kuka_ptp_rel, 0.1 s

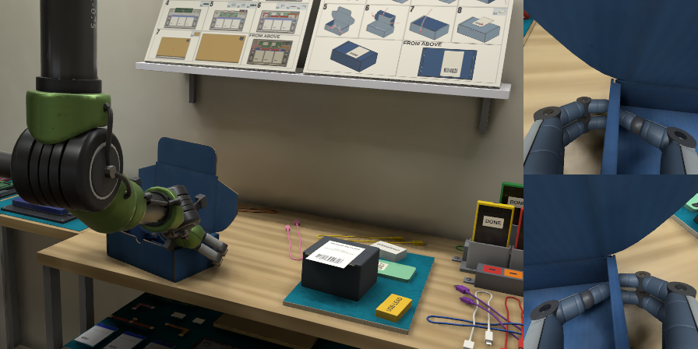R joints -18 -12 82 54 -25 53, 509 -85 843, 74 -9 -66, -9 -100 4, 6, tips 0 -8 127, 12 15 129, -12 15 129. L joints -8 -10 82 59 -40 42, 517 113 839, 72 1 -70, -2 -100 -3, 4, tips 0 12 127, 12 -9 130, -12 -9 130. Torso joints 774. Base. Camera -386 -789 1308, 81 53 -24, 56 -83 5

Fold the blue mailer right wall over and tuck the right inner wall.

R: PTP_REL {A1 -0.01, A2 0.11, A3 -0.32, A4 0.42, A5 0.10, A6 -0.46}
R: GRIP(9.0)
R: SET_middle({middle_x 0.0, middle_y 0.9, middle_z 0.1})
L: GRIP(0.0)
